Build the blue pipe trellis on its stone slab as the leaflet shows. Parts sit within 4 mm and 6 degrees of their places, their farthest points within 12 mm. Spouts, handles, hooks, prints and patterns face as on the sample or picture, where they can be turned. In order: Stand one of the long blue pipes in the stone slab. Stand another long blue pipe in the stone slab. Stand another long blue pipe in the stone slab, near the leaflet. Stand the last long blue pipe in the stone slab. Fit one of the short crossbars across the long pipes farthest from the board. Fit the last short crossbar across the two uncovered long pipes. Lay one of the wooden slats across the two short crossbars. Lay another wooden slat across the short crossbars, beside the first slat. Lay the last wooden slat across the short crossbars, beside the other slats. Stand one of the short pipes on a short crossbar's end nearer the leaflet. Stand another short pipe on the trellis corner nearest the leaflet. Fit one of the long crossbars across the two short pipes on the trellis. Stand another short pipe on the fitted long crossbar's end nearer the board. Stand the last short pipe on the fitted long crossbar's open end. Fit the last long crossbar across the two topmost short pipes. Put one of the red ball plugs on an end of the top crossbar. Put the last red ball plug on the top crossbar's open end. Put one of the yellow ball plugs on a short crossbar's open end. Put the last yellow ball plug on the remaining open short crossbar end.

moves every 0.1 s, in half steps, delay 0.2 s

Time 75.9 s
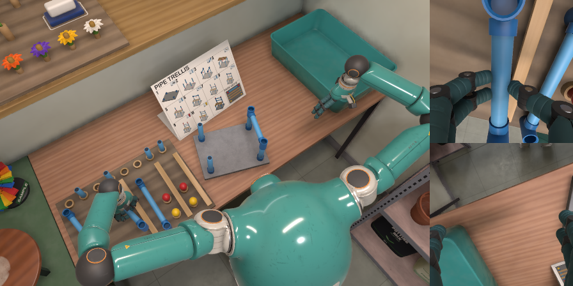C561 R606749423500600501404500473126t500425646i512574647m488574647e667708381 L412790342499600500570501571015t500515643i512483645m488483646e420698277

L579470576500516500500
L578472574499516497500
L578472574499516497500
L577472575500516500500
L577470575500516500500e487534605
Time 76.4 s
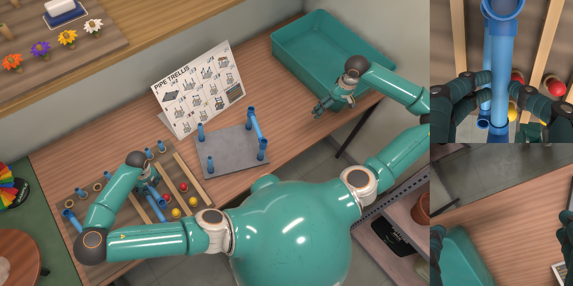C561 R606749423500600501404500473126t500425646i512574647m488574647e667708381 L434782362500600500580500559015t500515643i512483645m488483646e412708295

L580470575500516500500e498526609
L580470575500516500500
L578472574500516500500
L578470574501516498500
L578472574501516498500
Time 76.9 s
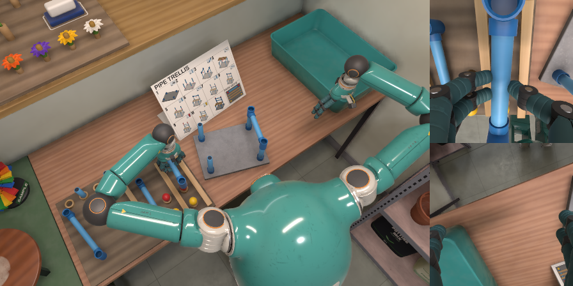C561 R606749423500600501404500473126t500425646i512574647m488574647e667708381 L455774383499600499589501546015t500515643i512483645m488483646e412716325

L580472575500516500500
L573478571502516501500e552498591
L562488560502516501500
L546500544502514501500
L532516529500510500500
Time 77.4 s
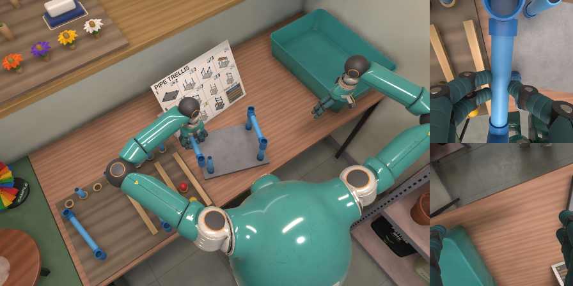C561 R606749423500600501404500473126t500425646i512574647m488574647e667707381 L476767402499600500595501532015t500515643i512483645m488483646e425718351

L516514516501506498500
L506508506
hold
hold
hold
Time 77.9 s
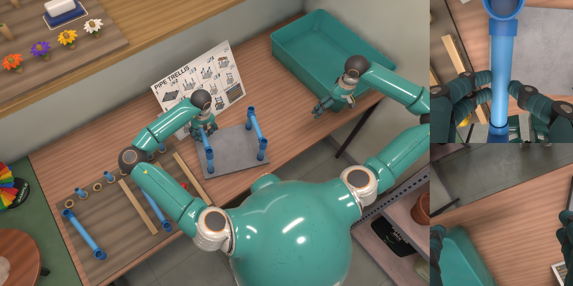C561 R606749423500600501404500473126t500425646i512574647m488574647e667708381 L482769408500600500597500526015t500515643i512483645m488483646e428720356

L499504502499502502500
L499510502498504503500
L499516502498504503500
L500520500
L500518500
L501516498t500476488i500522491m500522490
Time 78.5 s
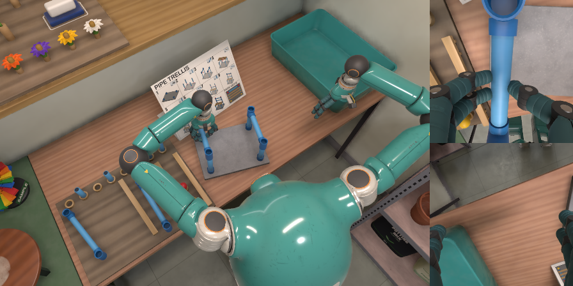C561 R606749423500600501404500473126t500425646i512574647m488574647e667708381 L482772408498600499597503524015t500515643i512483645m488483646e429721357

L500512500
L500506500
hold
hold
L500508500
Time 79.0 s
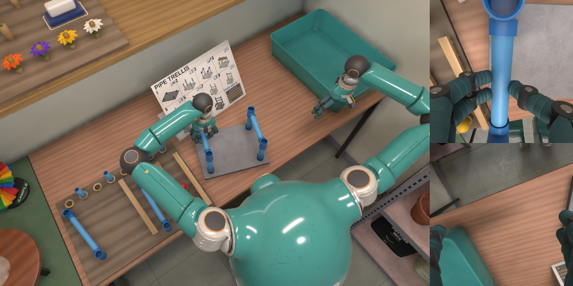C561 R606749423500600501404500473126t500425646i512574647m488574647e667708381 L482774408498600499597502524015t500515644i512483646m488483646e429722357

L500518500
L500522500
L501520498
L501514498
hold
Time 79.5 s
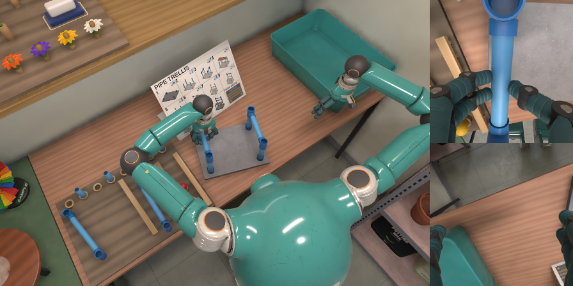C561 R606749423500600501404500473126t500425646i512574647m488574647e667707381 L482777408498600499597502524015t500515644i512483646m488483646e429724357

hold
hold
L500506500t500481492i500517493m500517493
L500500500t500494498i500506498m500506498
L502500501t500501500i500499500m500499500
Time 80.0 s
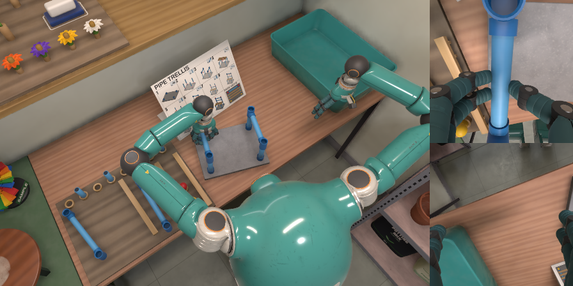C561 R606750423500600500404500473126t500425646i512574647m488574647e667708381 L482777408498600499597503524015t500515644i512483646m488483646e429724357

Lt500502500i500498500m500498500
Lt500503500i500497500m500497500
L500498500t500504500i500497500m500497500
L500486500i500497500m500497500
L500470500t500503500
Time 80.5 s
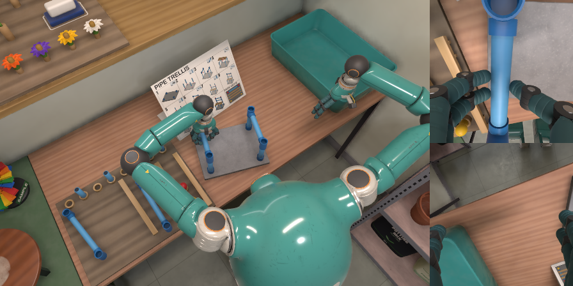C561 R606749423500600501404500473126t500425646i512574647m488574647e667708381 L482777408498600499597503524023t500519644i512479646m488480646e429724357

L500454500t500503501i500498501m500498501
L496450500t500503501m500498500
L469462501500494500500t500503501i500498500m500498500
L442482497500486500500i500499500
L421512485501480498500
